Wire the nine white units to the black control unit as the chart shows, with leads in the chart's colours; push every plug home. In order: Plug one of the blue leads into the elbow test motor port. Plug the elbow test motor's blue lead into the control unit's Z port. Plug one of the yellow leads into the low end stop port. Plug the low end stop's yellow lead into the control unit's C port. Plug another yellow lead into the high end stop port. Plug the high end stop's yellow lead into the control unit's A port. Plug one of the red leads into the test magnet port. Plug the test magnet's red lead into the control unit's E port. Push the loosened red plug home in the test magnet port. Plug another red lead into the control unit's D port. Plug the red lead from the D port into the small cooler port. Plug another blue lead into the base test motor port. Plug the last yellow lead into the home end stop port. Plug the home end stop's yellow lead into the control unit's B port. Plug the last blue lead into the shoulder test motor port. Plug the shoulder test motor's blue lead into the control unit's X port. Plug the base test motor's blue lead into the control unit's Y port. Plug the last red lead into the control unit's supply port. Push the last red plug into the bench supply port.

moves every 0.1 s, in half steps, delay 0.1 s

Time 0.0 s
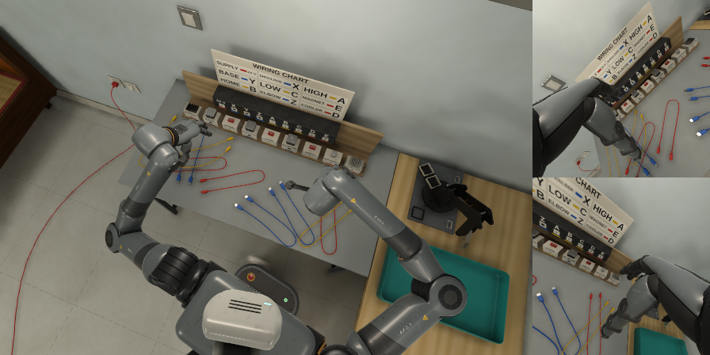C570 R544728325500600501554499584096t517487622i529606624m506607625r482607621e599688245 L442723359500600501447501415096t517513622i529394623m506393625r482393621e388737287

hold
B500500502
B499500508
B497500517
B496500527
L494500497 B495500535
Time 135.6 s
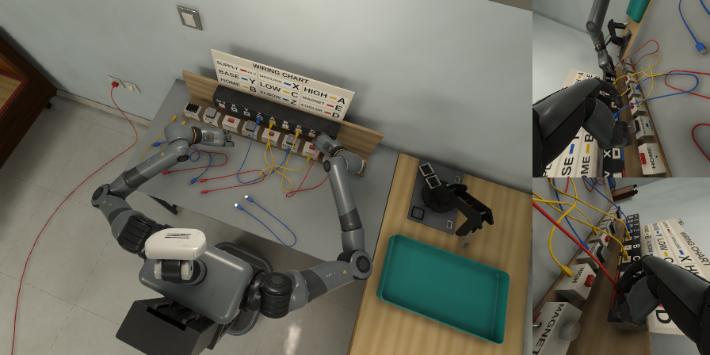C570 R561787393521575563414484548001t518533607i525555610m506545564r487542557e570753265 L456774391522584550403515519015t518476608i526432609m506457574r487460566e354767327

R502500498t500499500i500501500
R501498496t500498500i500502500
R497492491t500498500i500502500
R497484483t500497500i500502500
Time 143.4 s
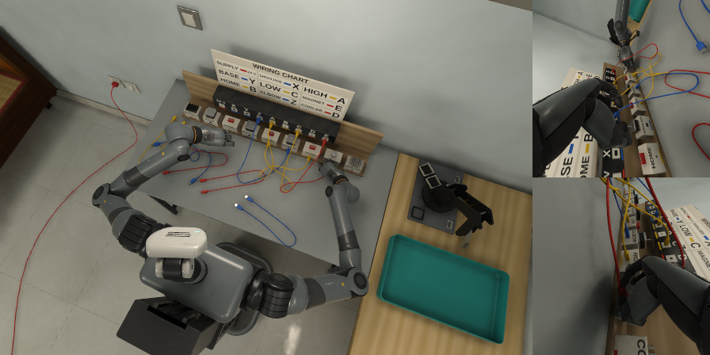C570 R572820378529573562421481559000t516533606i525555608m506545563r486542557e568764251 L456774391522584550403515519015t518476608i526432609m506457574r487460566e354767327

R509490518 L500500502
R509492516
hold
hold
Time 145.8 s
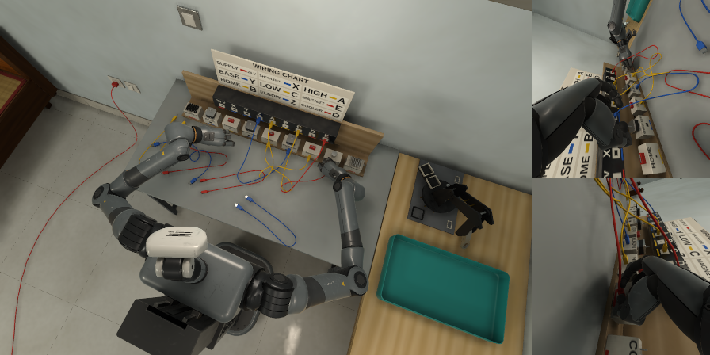C570 R572818378523573564415483549002t517533608i525561609m506544575r487540567e568763252 L456775392522584550403515519015t518476608i526432609m506457574r487460566e354767327

Rt501511494i499489494
Rt502512495i499490495m500500497r500500497
Rt502513494m500500497r500500497
Ri499489494m500500497r500500497
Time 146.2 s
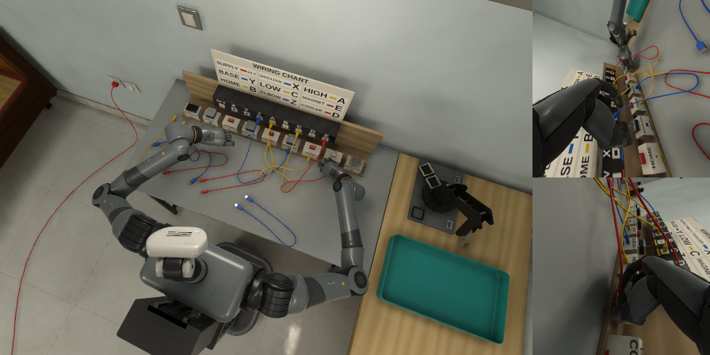C570 R572818378523573564415483549001t517534607i525558608m506544571r487541563e568763252 L456775392522584550403515519015t518476608i526432609m506457574r487460566e354767327

R498498502t502514493i499488494m500500497r500500497
Rm500500497
Rt503516492i499487493m500500497r500501497
Rt503517491i499486491m500500497
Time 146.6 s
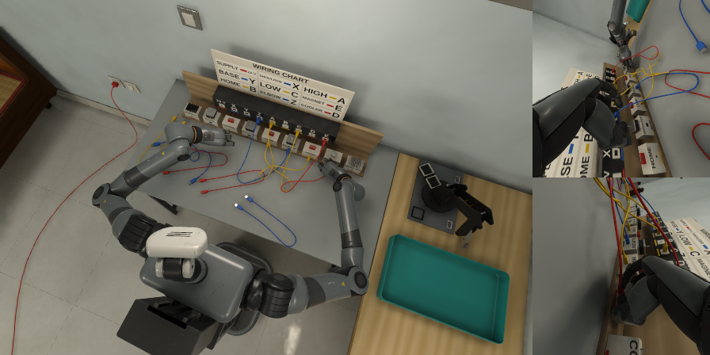C570 R572818377523573564415483549001t517534608i525557609m506544566r487541558e568763252 L456775391522584550403515519015t518476608i526432609m506457574r487460566e354767327

Rt503518490i499485491m500500497r500501498
Rm500501498r500501498
Rr500501499
R499498504
R502496511
R504496515
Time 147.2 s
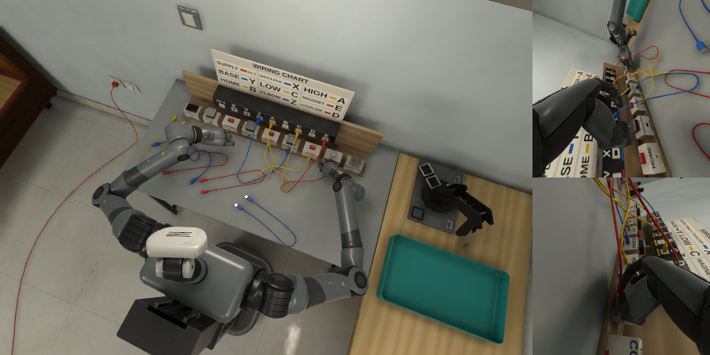C570 R572818378523574564415483549001t517534608i525557609m506545564r486543557e568763253 L456774391522584550403515519015t518476608i526432609m506457574r487460566e354767327

R505496517
R507496517
R507496516500502498500
hold
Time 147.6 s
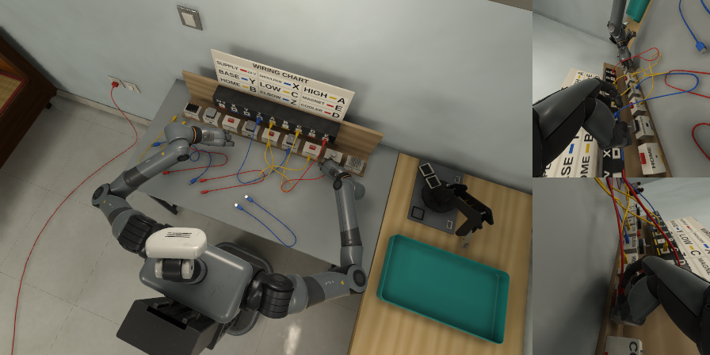C570 R572818379522574564415483549001t517534607i525557608m506545564r486543557e568764254 L456774391522584550403515519015t518476608i526432609m506457574r487460566e354767327

hold
R503494505t502513493i499489493 L496508497500488500500t499501500i500499500
R500494500t501505498i500496498 L490516490500474500500
R500494498t500499500i500501500 L481528478500454500500
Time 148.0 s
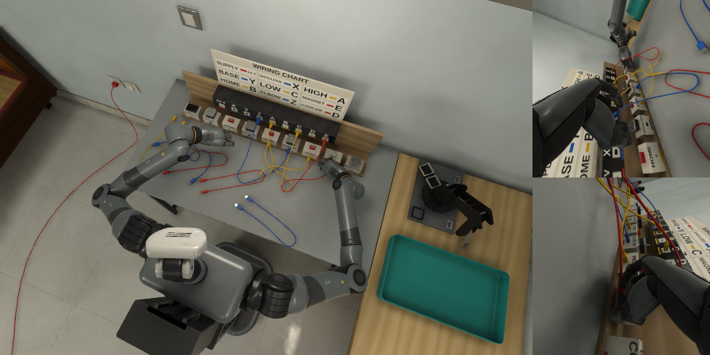C570 R572818379523574564415484550001t517534607i525557608m506545564r486543557e568764254 L455776391519584551402515513016t517476608i526431609m506457574r487460566e353769324

R501494496 L473536471500436500500e508556441
R500494488t500498500i500502500 L467542466500424500500
R499496473t500497500i500502500 L467542466502418500500
R499496447t500494500i501506500m500500502r500499502 L469542466502418502500
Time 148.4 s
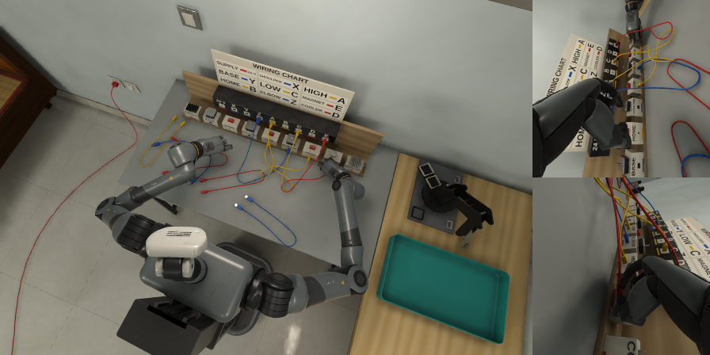C570 R572817378524573564415484550003t517532608i525559609m506545564r486543557e569763251 L448784385494584553407515466017t517477608i526431609m506457574r487460566e358782311

R499492423t500492500i501510500m500499505r500499505 L469542466502418502500
R496490408t500494500m500498507r500499505 L467544466502418502500
R494486406m500499507r500499506e509458412 L467546466502418502500
R493478410i500502500m500500506r500499505e506448418 L465546469500418502500
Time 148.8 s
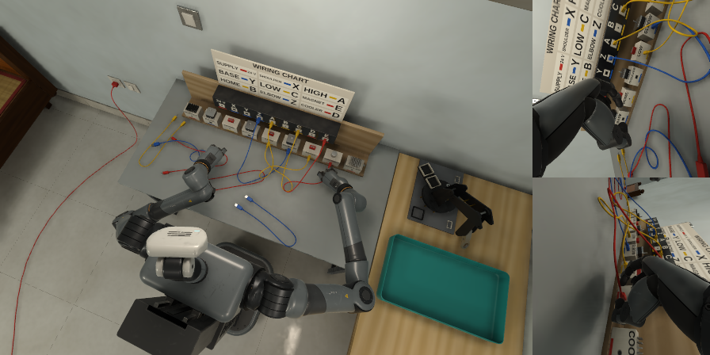C570 R571815361524573564415484550015t517524608i526569609m506543570r487541562e571756233 L441793377465584541443516419017t517477608i526431609m506457574r487460566e370793304

R493464422500500502500i500500501r500499504e505440428 L464546471500418502500
R492438440498506502500i500499500 L464546471500418502500e596542452
R492420462496510501500 L464544473500422502500e605538435
R497428483495516503500 L474536477497442504500e575520456
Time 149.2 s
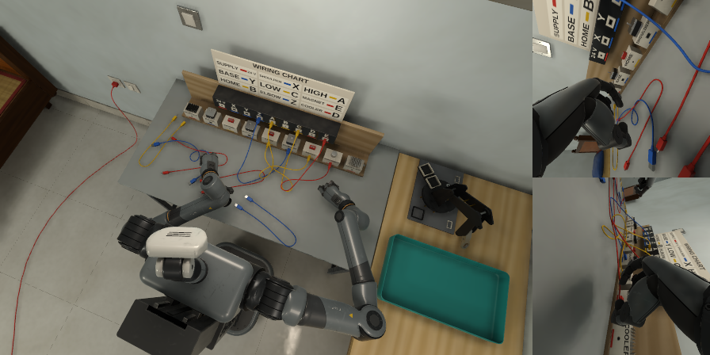C570 R570805345525574562416484553016t517524608i526569609m506544574r487540566e573738220 L432803370448584515498516401017t517477608i526431609m506457574r487460566e388801295

R502450498495520503500 L484528487499464504500
R503456507495522505500 L489524494500476502500
R499456506495522505500 L489522494500478502500
R499456504495524505500 L489522492500478500500
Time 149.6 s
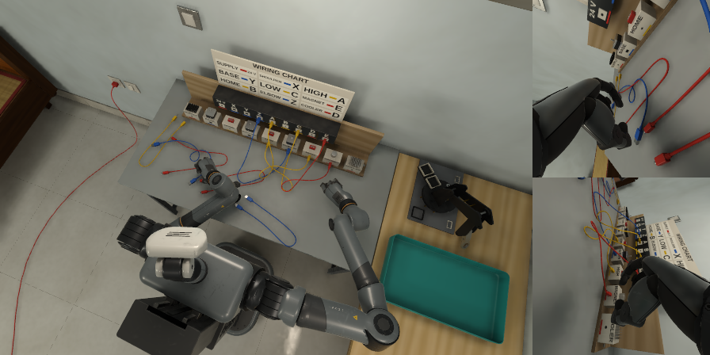C570 R570793345532577555425484565016t517524608i526569609m506544574r487540566e573726220 L429809367445584500525516404017t517477608i526431609m506457574r487460566e394802292

R504438511492538509500 L491536492500482500500
R511416518490554512500e498568502 L495550495498490500500
R513422517492550511500 L498538500
R508446512497536508500 L498516500500498500500
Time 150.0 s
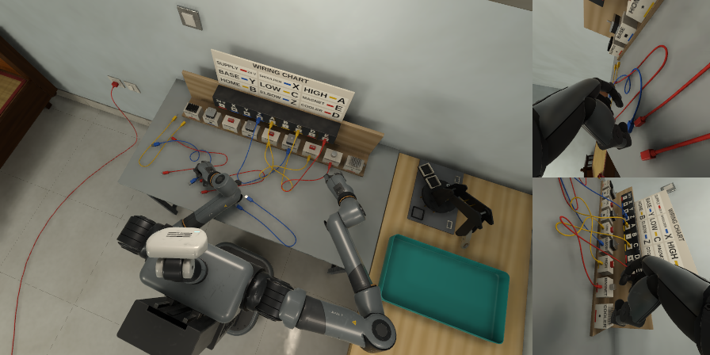C570 R572779346541583539450485585015t517524608i526569609m506544574r487540566e573736220 L427817365446584493535515408017t517477608i526431609m506457574r487460566e396802290

R503474507498518502500
R502492502500506500500
hold
hold
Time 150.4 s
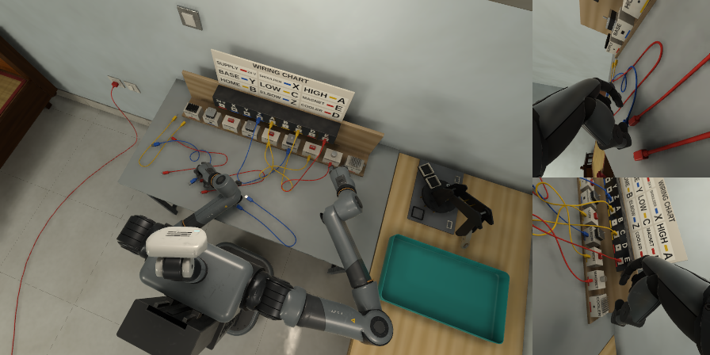C570 R573774347543584533461485591015t517524608i526569609m506544574r487540566e573738221 L427818365446584493536516408017t517477608i526431609m506457574r487460566e396802289

hold
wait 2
R500502498
hold
R500500500
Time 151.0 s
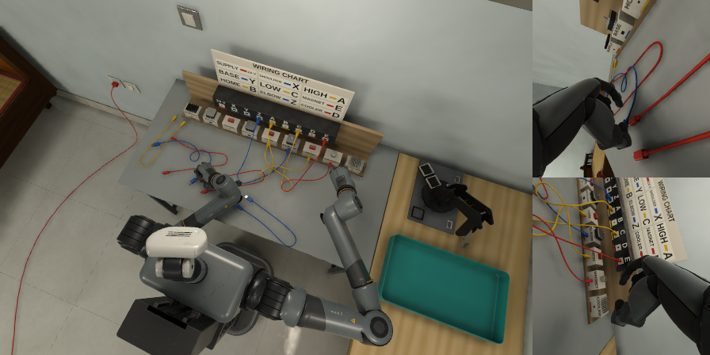C570 R573774347543584533461485591015t517524608i526569609m506544574r487540566e573738221 L427818365446584493536516408017t517477608i526431609m506457574r487460566e396802289

hold
hold
L496510497500502500500
L492520497498502500500t501497500i500502500
L494528497t500495500i499505500
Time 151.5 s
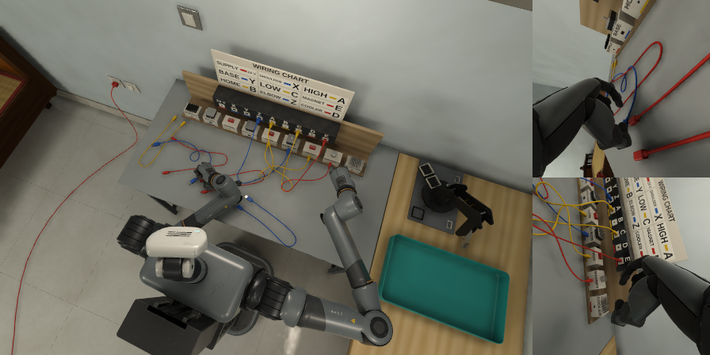C570 R573774347543584533460485591015t517524608i526569609m506544574r487540566e573738221 L426819365445584493535515408017t517477608i526431609m506457574r487460566e394802288

L496532497500502498500
L498526498t500497500i500505500
L500516500500500500500i499505500
L500508500t500499500i499505500
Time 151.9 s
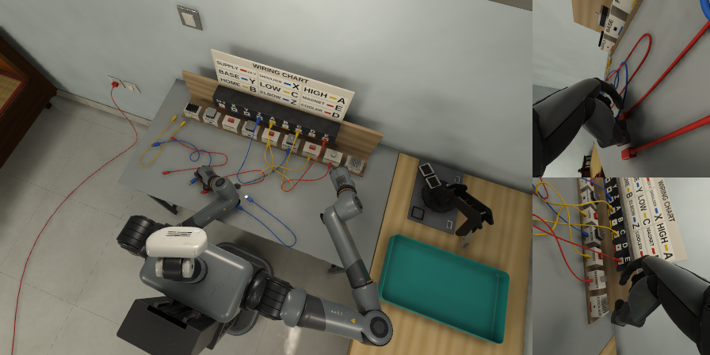C570 R573774347543584533460484591015t517524608i526569609m506544574r487540566e573738221 L426825365446584494534515407009t517472608i525437609m506457574r487460566e393802286

L500502500t500498500i499505500
Lt500497500i499505500
L500500500t500497500i499505500
Lt500496500i499505500
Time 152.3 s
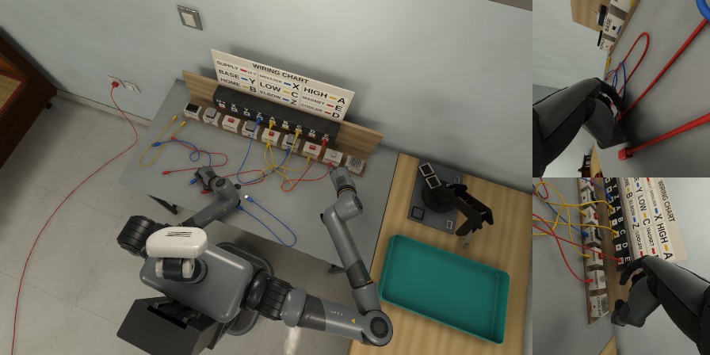C570 R573774347543584533460484591015t517524608i526569609m506544574r487540566e573738221 L426825365446584493534515407003t517469608i525443609m506457574r487460566e393802286

Lt500500499i500501500
Lt501493497i499507497m500500499r500500499
Lt502486493i499513492m500500497r500500497
L500496500t503485494i499513492
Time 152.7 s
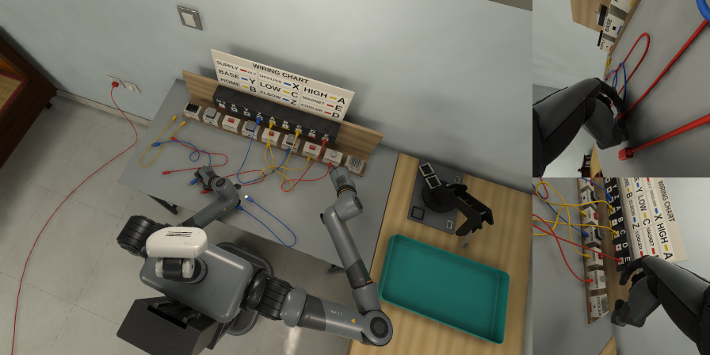C570 R573774347543584533460484591015t517524608i526569609m506544574r487540566e573738221 L426825365446584493534515407001t517468607i525445609m506456574r487460566e394802286

L502468502500504502500t502488495i499510494m500500497r500500497
L505434507499508506500t502491497i499508496m500500497r500500497
L514406515500518514500m500500497r500500497e502498549
L524390523499530520500m500500497r500500497e504496570
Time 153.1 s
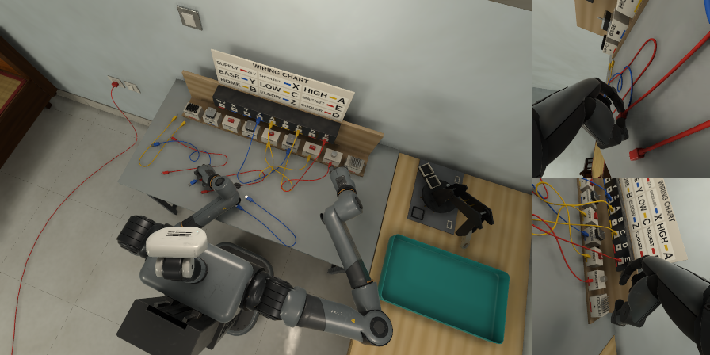C570 R573774347543584533460484591015t517524608i526569609m506544574r487540566e573738221 L427816366443582496530515406000t516468608i525445609m506456570r487460562e394802292

L533378534500538524500t502490496i499509495m500500497r500500497e517492578
L539374543501540529500t502491496m500500497e539492566
L544374548503542529500i499509494m500500497r500499498e545488567
L546374549505542529500t502489495i499511493
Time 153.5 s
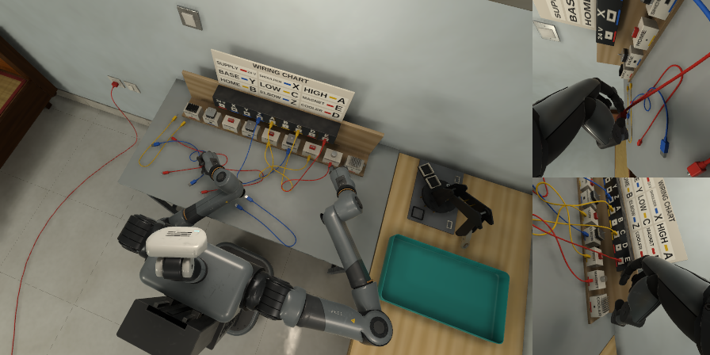C570 R573774347543584533460485591015t517524608i526569609m506544574r487540566e573738221 L434789374430570513499518402000t516467608i525445610m506456566r487460558e400800307

L544374548509542528500t503487494i499512492m500499498r500499499e539478568
L539376545512542526500t503485493i499514491r500499499e537476557
L531376534514542527500t504483492i499515490r500499499e523474557
L522372524516544525500t504482490i499517488r500499499e518476548
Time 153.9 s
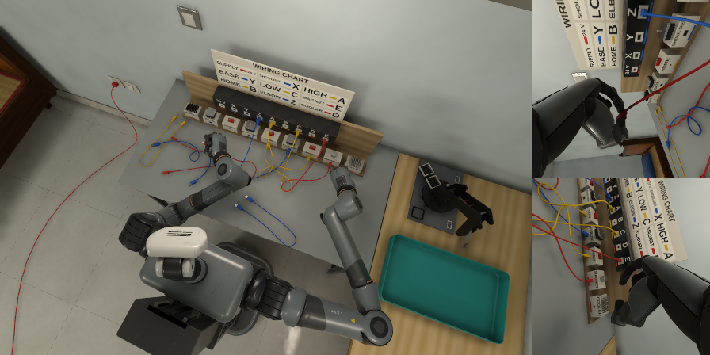C570 R573774347543584533460485591015t517524608i526569609m506544574r487540566e573738221 L443761385425553540465521409001t516467608i525445609m506455564r487458557e408794321

L512374512516544523500e516478535
L503374505519542522500
L498374498521542522500
L496374497523542520500
